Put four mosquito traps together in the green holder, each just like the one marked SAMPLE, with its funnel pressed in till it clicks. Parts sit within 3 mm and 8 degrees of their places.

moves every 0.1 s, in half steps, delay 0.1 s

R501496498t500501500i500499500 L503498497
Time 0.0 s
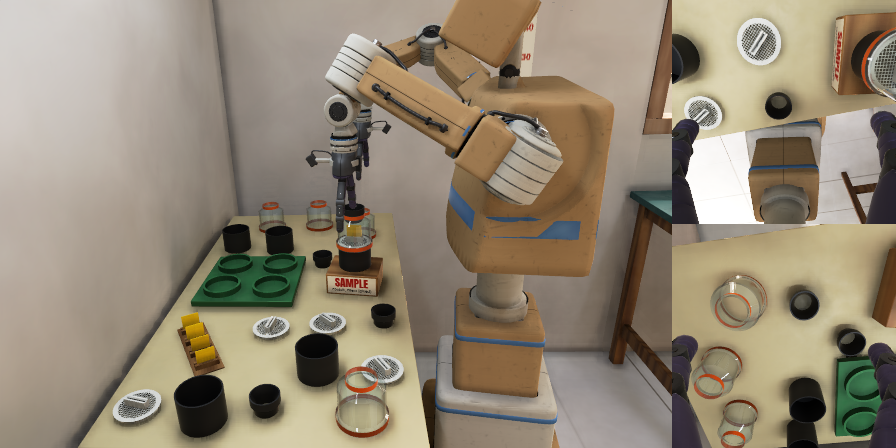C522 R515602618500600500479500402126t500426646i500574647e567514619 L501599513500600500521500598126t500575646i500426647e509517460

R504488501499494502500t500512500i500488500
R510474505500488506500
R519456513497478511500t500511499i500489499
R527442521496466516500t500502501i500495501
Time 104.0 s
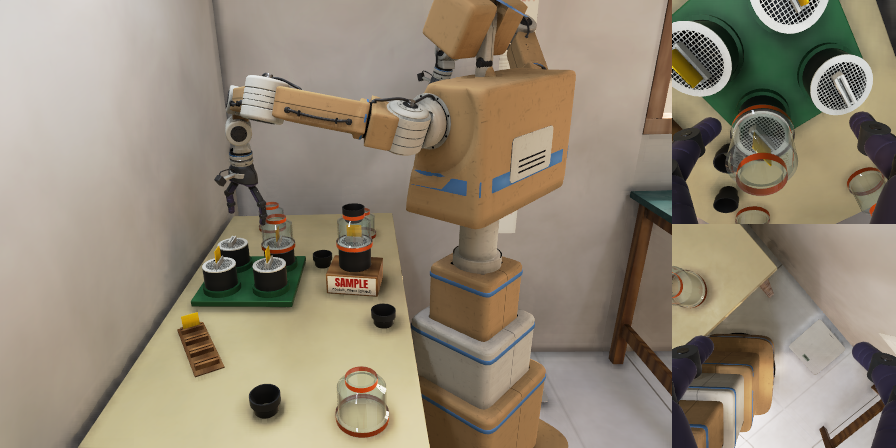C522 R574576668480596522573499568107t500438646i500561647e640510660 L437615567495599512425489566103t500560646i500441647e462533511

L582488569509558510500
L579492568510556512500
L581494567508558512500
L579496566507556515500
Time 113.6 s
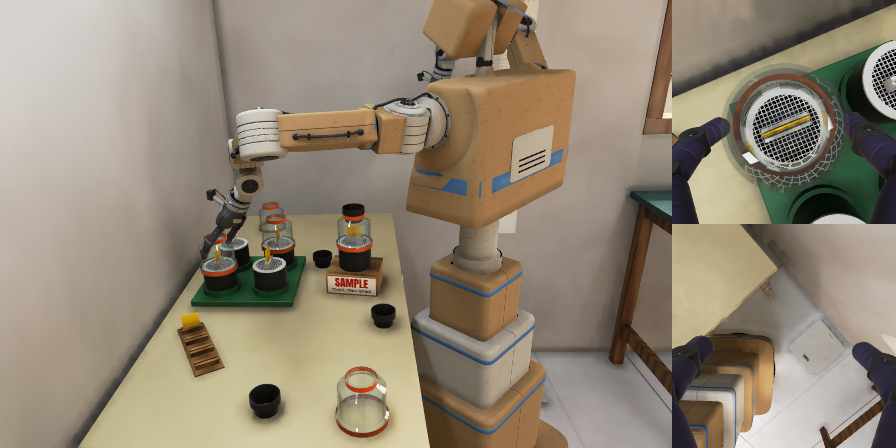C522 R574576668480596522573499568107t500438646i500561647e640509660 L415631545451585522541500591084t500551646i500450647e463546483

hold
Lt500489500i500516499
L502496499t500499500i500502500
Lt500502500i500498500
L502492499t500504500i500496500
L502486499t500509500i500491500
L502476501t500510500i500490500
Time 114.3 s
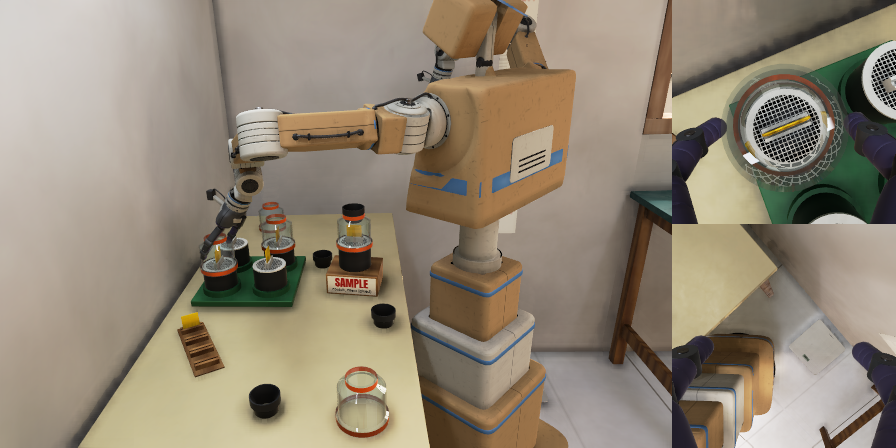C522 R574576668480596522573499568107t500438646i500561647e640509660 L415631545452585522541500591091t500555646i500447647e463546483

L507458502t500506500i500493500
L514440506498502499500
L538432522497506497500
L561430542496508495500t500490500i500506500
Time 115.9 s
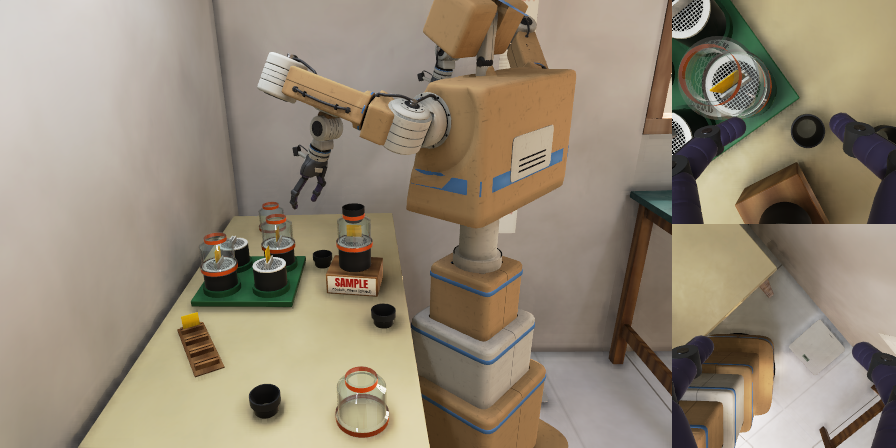C522 R575576668480596522573499568107t500438646i500561647e640509660 L476617587470593521563503577069t500545646i500459646e471525536

L588540555498512492500t500501500e538530578
L583546554498512492500e544534575
L578554549498510494500
L572562545500510494500
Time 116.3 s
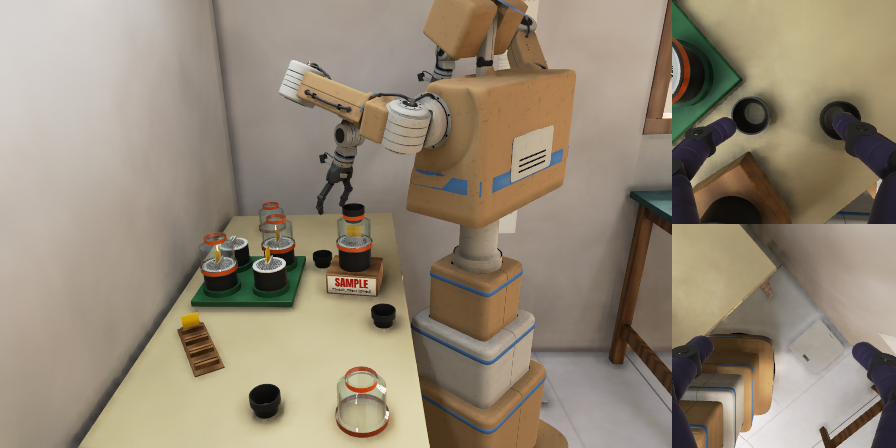C522 R575577668480596522573500568107t500438646i500561647e640509660 L495628600476595520569502572074t500546646i500455646e481533553

L565574541500510494500
L552580534499508496500e536574541
L538576522501506498500
L520564511501506498500
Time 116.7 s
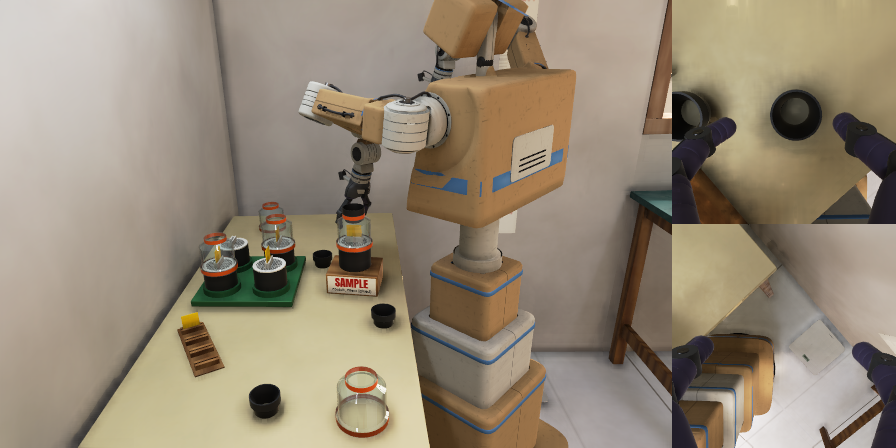C522 R575576669480596522573500568107t500438646i500561647e640509660 L507645608480596520573501568074t500546646i500455646e489547563

L507544502
L501524498
L499512496
L499502498
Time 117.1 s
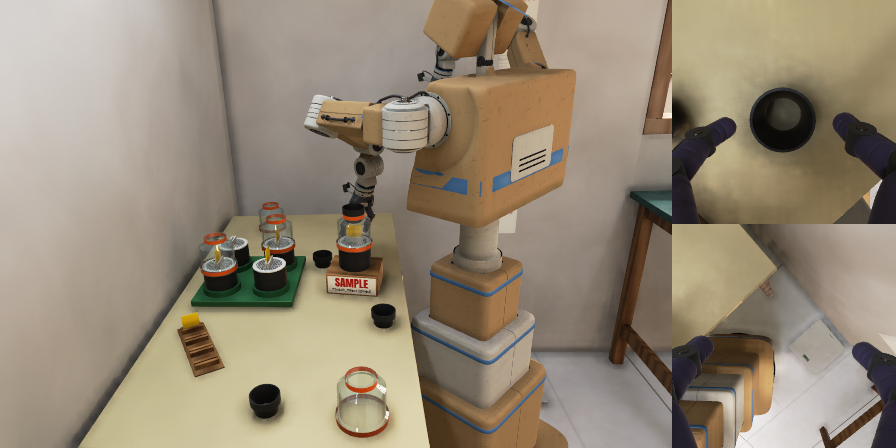C522 R575576668480596522573500568107t500438646i500561647e640509660 L508652609481596520575500567074t500546646i500455646e490553563

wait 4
L499498496
L498498494
hold
hold
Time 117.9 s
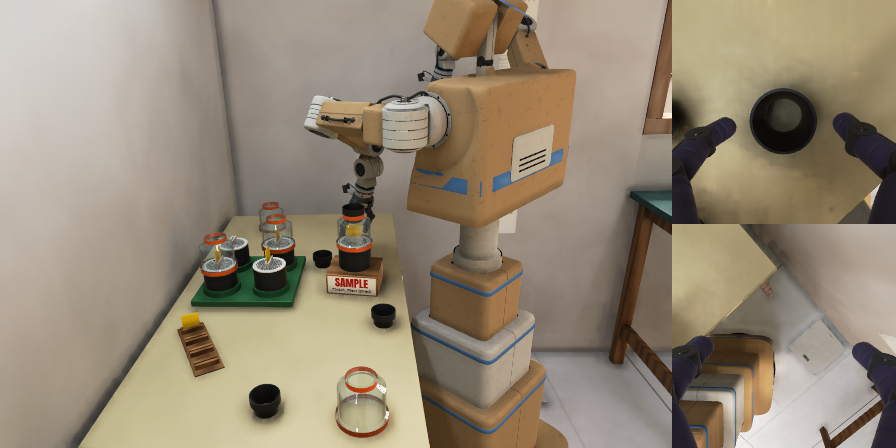C522 R575577668480596522573500568107t500438646i500561647e640509660 L508652608482596521575500567074t500546646i500455646e490553563

hold
L499508496
L501518496
L501524496
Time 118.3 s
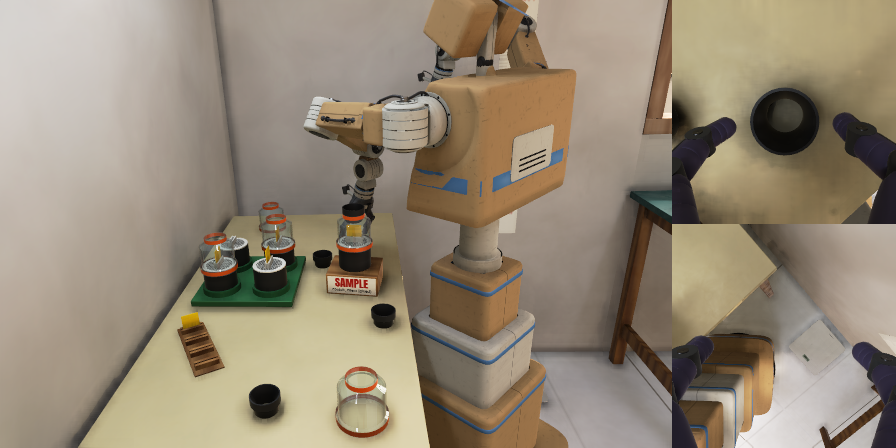C522 R575577668480596522573500568107t500438646i500561647e640509660 L508654608482596520575500567074t500546646i500455646e490554563

L499526498t500494500i500506500
L501516498t500488500i500512500
L501504498t500488500i500512500
Lt500488500i500512500
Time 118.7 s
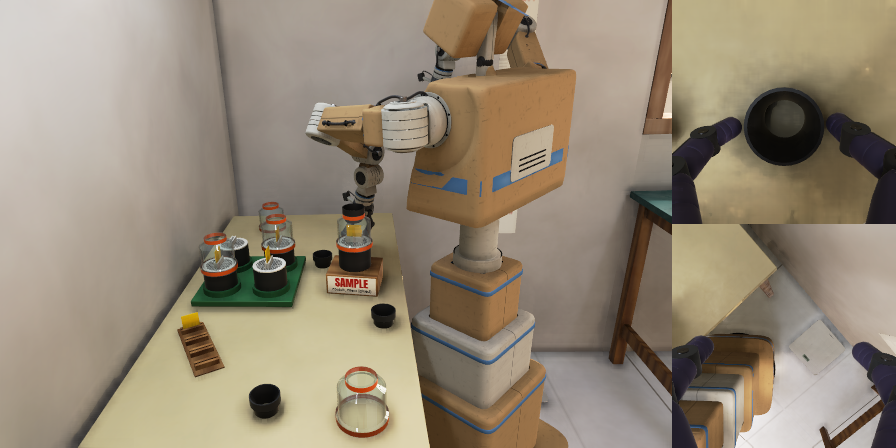C522 R575577668480596522573500568107t500438646i500561647e640509660 L508658608482596520575500567056t500536646i500464646e491557563

Lt500498500i500504500
L499496496t500488497i500519496
L499494496t500478493i500534489
L499486498t500473491i500540485
L499478498
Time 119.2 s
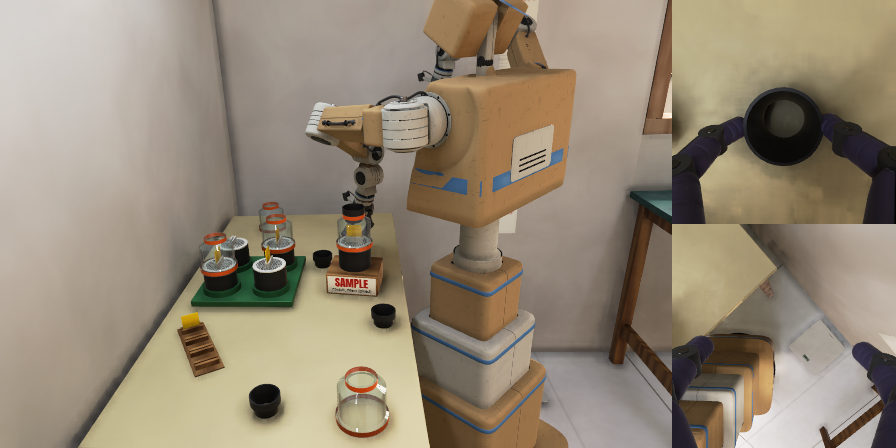C522 R575577668480596522573500568107t500438646i500561647e640509660 L508658608482596521575500567051t500533646i500466646e491557563

L499460496t500472491i500542484
L496442493
L486422488
L478406484500498500500
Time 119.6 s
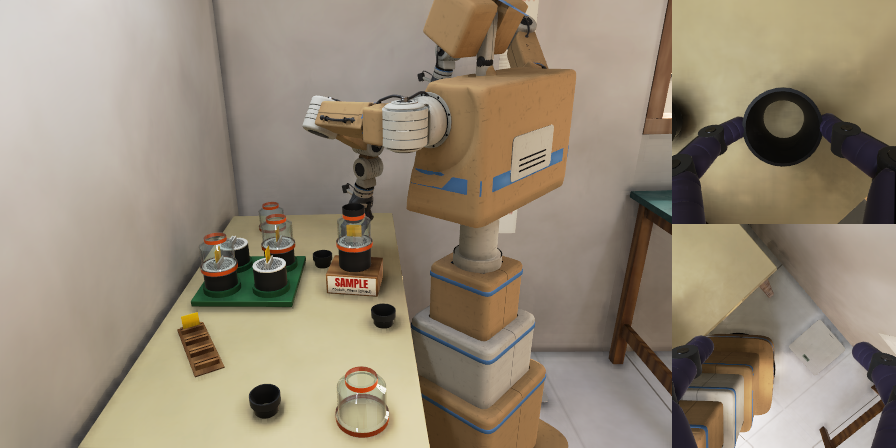C522 R575577668480596522573500568107t500438646i500561647e640509660 L507650608482596521575500567050t500533646i500466646e489551562

L468404476499496498500
L457406467498496499500
L447416462498496501500
L439424456500496500500
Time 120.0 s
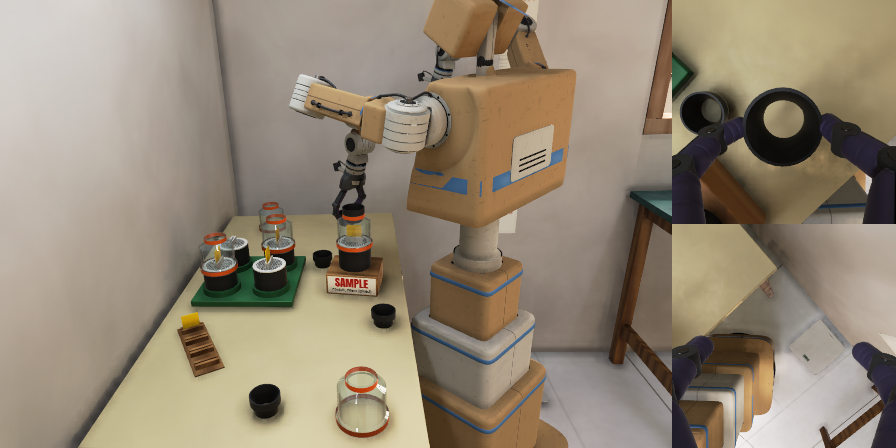C522 R575577668480596522573500568107t500438646i500561647e640509660 L499628602481596521573500568050t500533646i500466646e480534552

L430434450498494501500
L426444449498494499500
L421452447498494499500e463470419
L418458443500494500500e468476416
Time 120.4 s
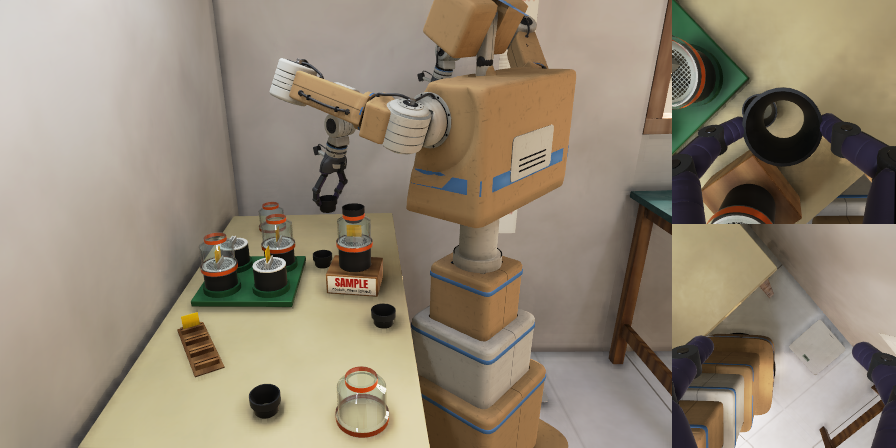C522 R575577668480596522573500568107t500438646i500561647e640509661 L484615592481596520571499571050t500533646i500466646e471526535

L417466442
L417472440498494501500
L415476442498494501500
L414480443500494500500
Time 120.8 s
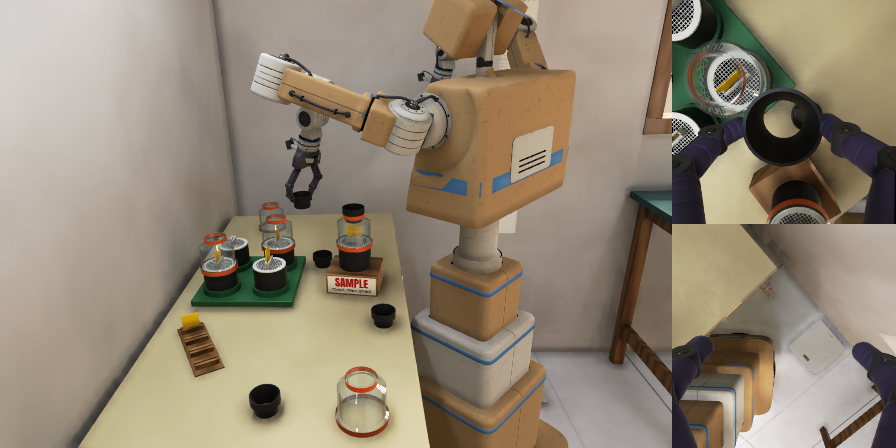C522 R575576668480596522573500568107t500438646i500561647e640510660 L465608580480596519568499574050t500533646i500466646e465525516

L415486442500494500500
L417490440499494502500
L414494438499494502500e496508447
L415496442
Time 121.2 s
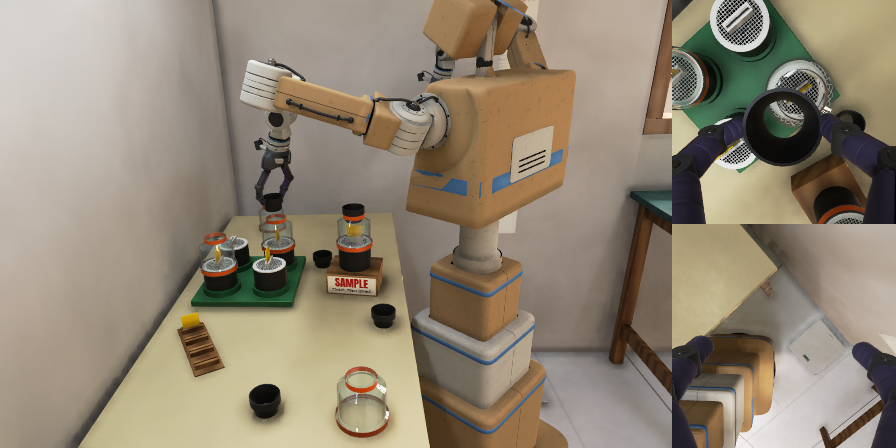C522 R574576668480596522573500568107t500438646i500561647e640510660 L446606567480596518565500576050t500533646i500466646e463527501

L415500442501496502500
L415504440501494502500
L418510443501494502500
L423514446499494502500
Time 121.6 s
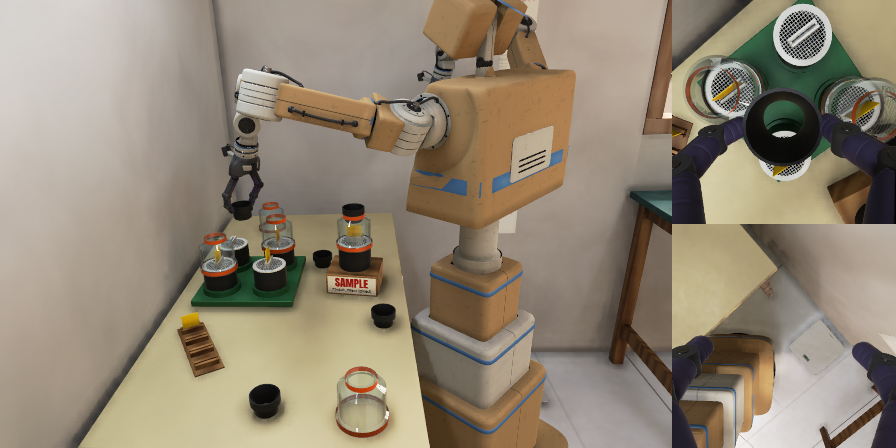C522 R574576668480596522573500568107t500438646i500561647e640510660 L427607554479596518562499578050t500533646i500466646e463531493

L439516456
L455518470499496502500
L476516484
L494512494
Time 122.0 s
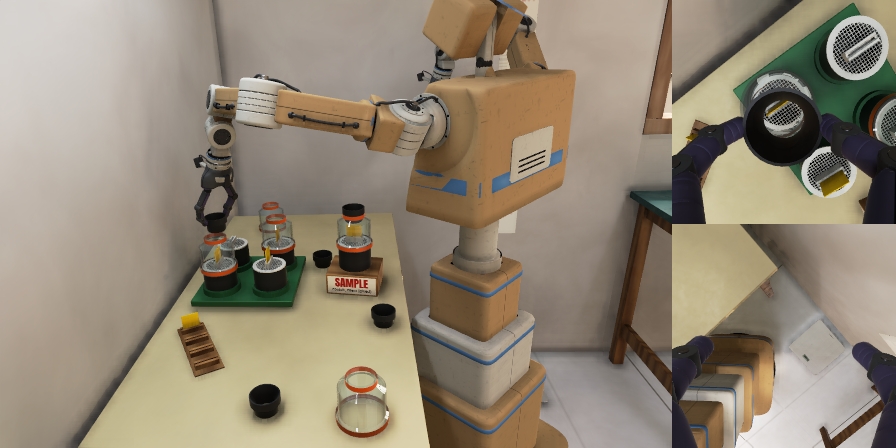C522 R574576668480596522573499568107t500438646i500561647e640510660 L415612546478596516560500580050t500533646i500466646e462534492

L502504499
hold
hold
hold
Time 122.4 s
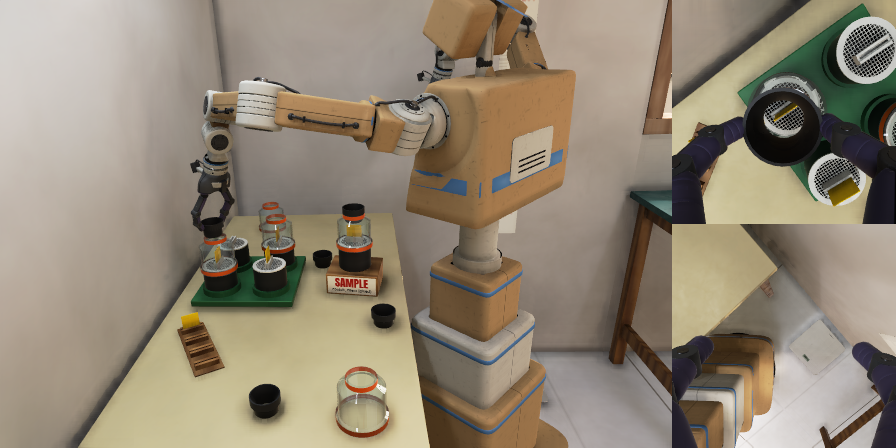C522 R574576668480596522573499568107t500438646i500561647e640510660 L414613545478596516559500580050t500533646i500466646e462534492

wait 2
L505496503
hold
L504496501
hold
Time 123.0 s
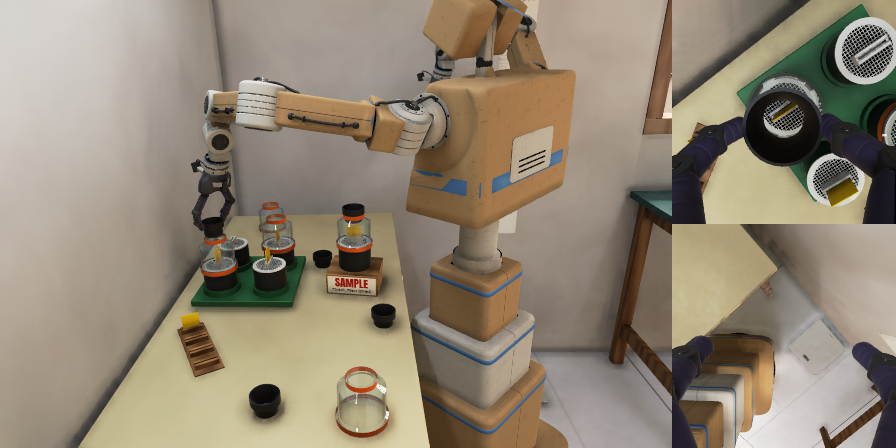C522 R574576668480596522573499568107t500438646i500561647e640510660 L414613546478596516559500580050t500533646i500466646e462534492

L504496499
hold
L504500499
L504504501
L504506501
L504508499
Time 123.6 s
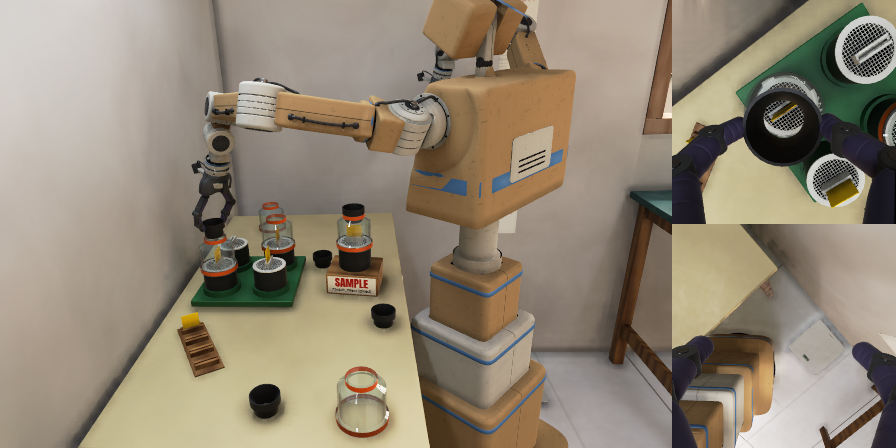C522 R574576668480596522573499568107t500438646i500561647e640510660 L415614546478596516559500580050t500533646i500466646e462535492

L504508499502500499500
L504506499
L504508499500500500500
L504508499
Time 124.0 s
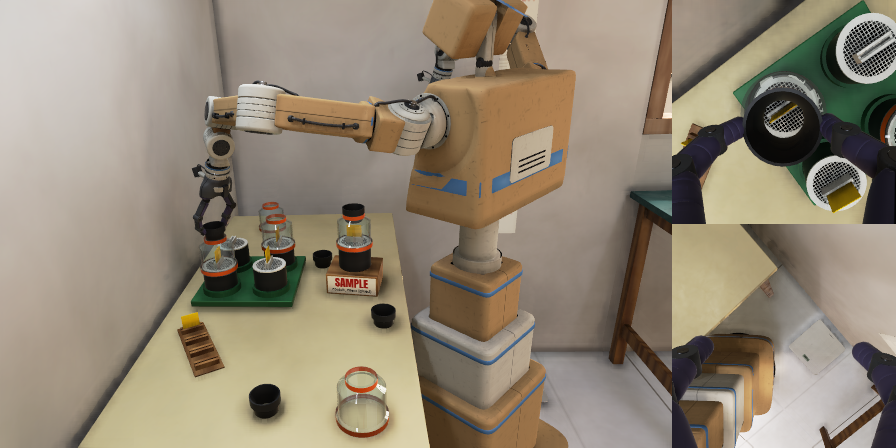C522 R574576668480596522573499568107t500438646i500561647e640510660 L415617546478596517559500580050t500533646i500466646e462536492

L502508499
L502508499
L502508501
L504506501
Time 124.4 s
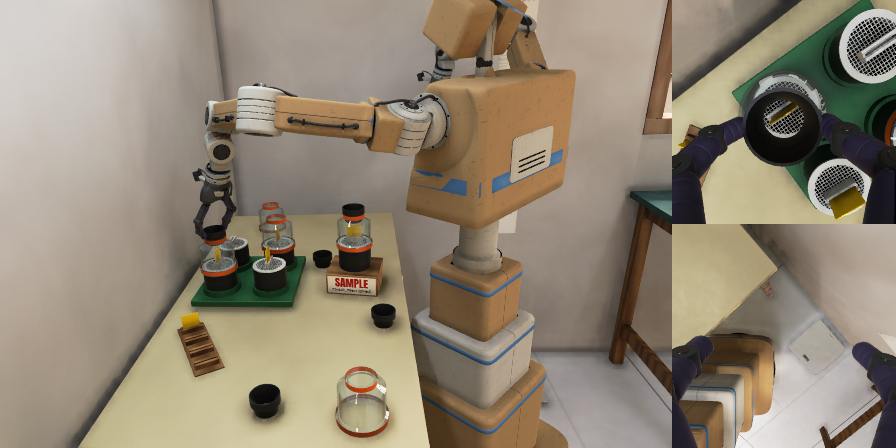C522 R574576668480596522573499568107t500438646i500561647e640510660 L415620546478596516559500580050t500533646i500466646e461537492

L504506499
L504510499
L502514499
L501516498
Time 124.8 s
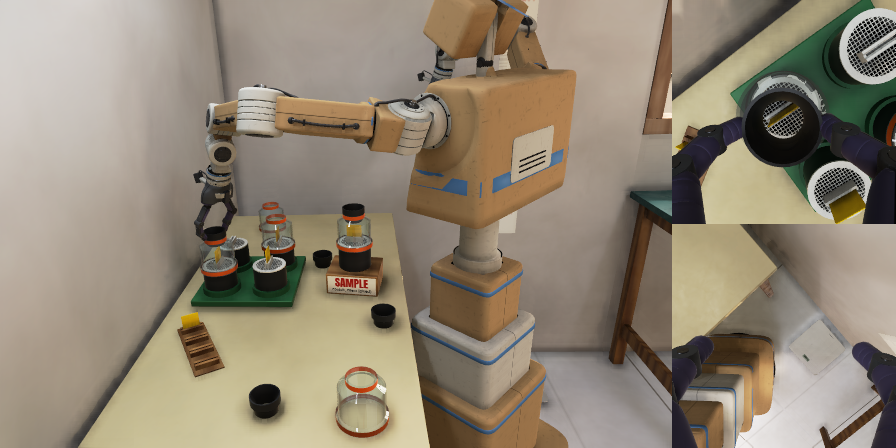C522 R575576668480596522573500568107t500438646i500561647e640509660 L415620546477596517559500581050t500532645i500466646e461537492

L501520498
L501520498
hold
hold
L503512495
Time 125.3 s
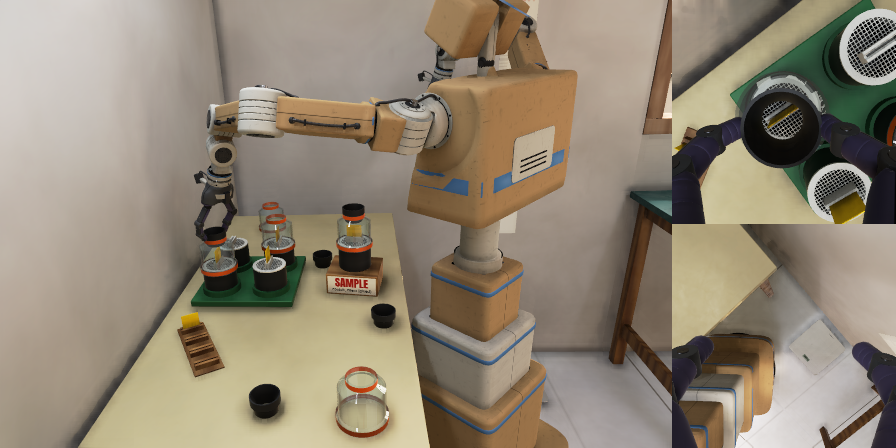C522 R575576668480596522573500568107t500438646i500561647e640510660 L415621546477596517559500580050t500532645i500465646e461538493

L502508493t500479494i500533490
L503506495t500493499i500512499
Lt500501500i500499500
L503504495t500503500i500497500
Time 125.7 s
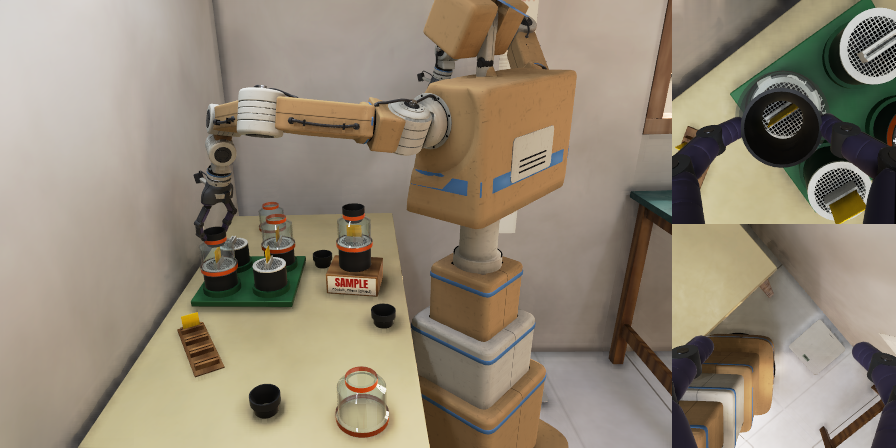C522 R574577668480596522573500568107t500438646i500561647e640510660 L415621546478596516559500580052t500533645i500464646e461538493

L503502495t500505500i500496500
L501490498t500512500i500489500
L503478497500498500500t500513500i500492500e502484506
L501460491501490498500t500508500
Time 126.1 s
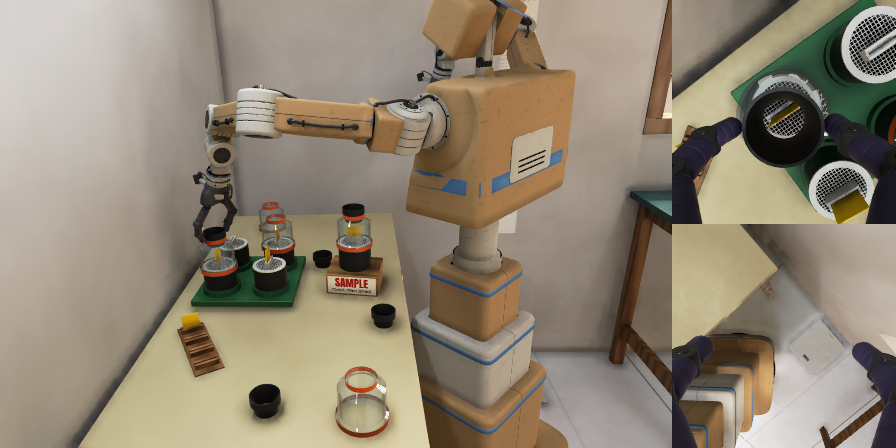C522 R574576668480596522573499568107t500438646i500561647e640509660 L415620545478596516559500581072t500544645i500456646e462536492

L499448482501480496500t500492500i500507500
L491454450500466492500t500487501i500513501
L484470419499456490500t500487500i500512500
L480496406499448490500t500488500i500512500
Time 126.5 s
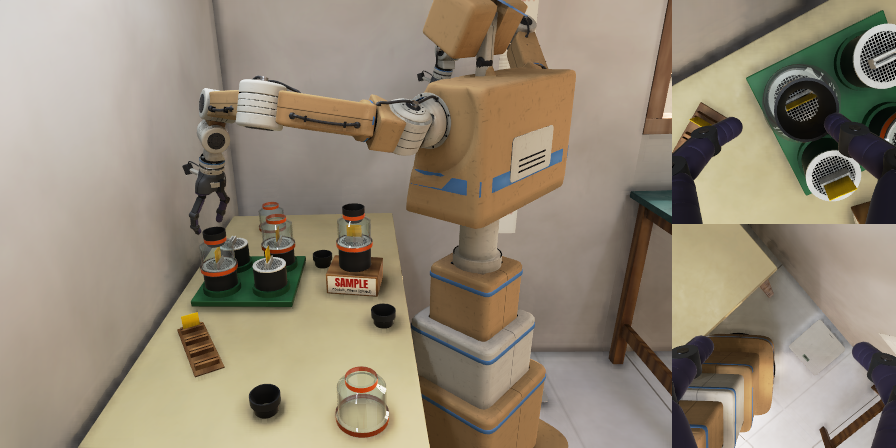C522 R574576668480596522573499568107t500438646i500561647e640509660 L412611535480597512539496592054t500535646i500465647e463533488

L477518405499442490500t500488500i500512500
L479540410497442490500t500489500i500512500
L483554415496444493500t500489500i500512500
L487566429496448495500t500497500i500504499
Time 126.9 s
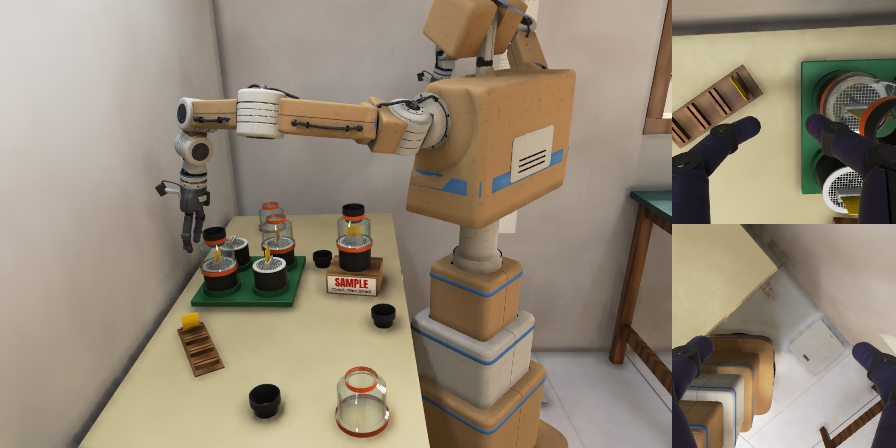C522 R574576668480596522573499568107t500438646i500561647e640509660 L408618518484599505501496600031t500523646i500476647e463537485

L488578439497450497500t500489497i500516495
L492588452498456499500t500498500i500504499
L495588468498466499500t500488496i500517494
L498580480498474501500t500502502i500497503
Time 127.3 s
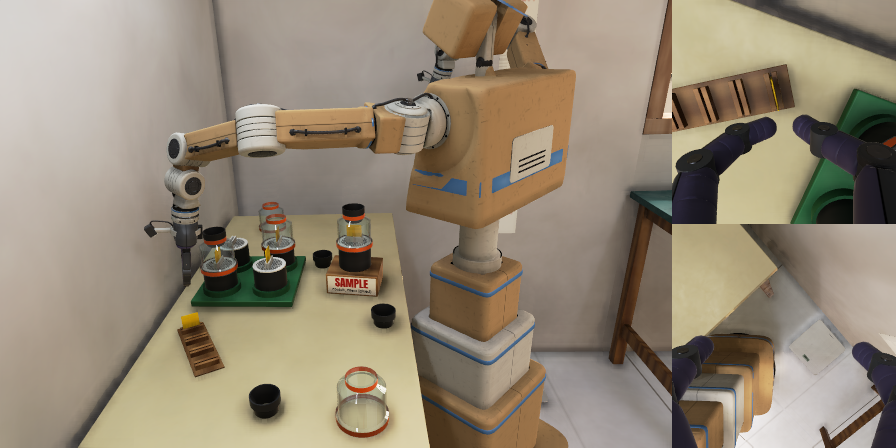C522 R574576668480596522573499568107t500438646i500561647e640509660 L405638504488599497464499593010t500514645i500487644e461548489

L501564491498482501500t500494498i500508498
L503544497498488501500t500505503i500493504
L502522501499494502500i500495502
L502508499501498502500t500505502
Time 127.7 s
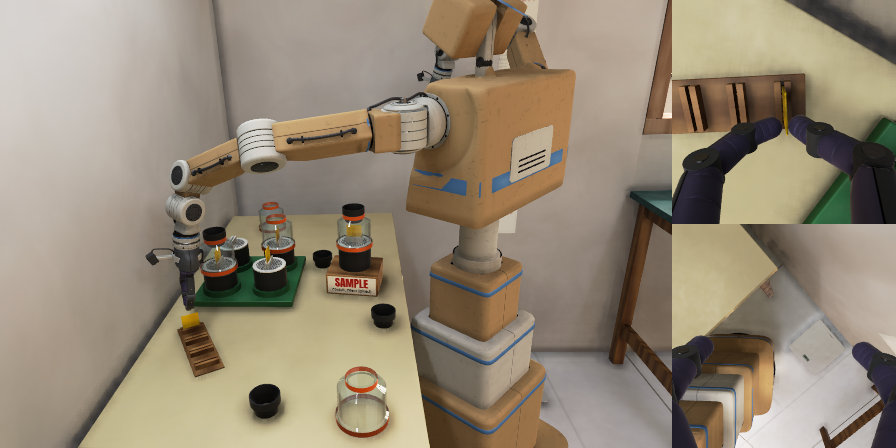C522 R574576668480596522573499568107t500438646i500561647e640509660 L405649503488599494454500589010t500514646i500488646e460554493

hold
hold
L504496501
hold
